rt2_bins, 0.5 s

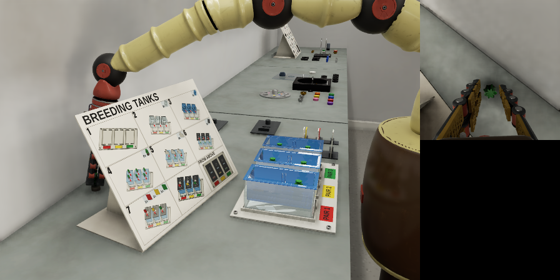R 884 216 45, 18 15 -97, 64 -77 0, 36. Base. Camera 315 1013 479, 28 -90 -34, -95 -30 -1

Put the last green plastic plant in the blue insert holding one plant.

0 128 128 128 128 128 128 236 128 128 128
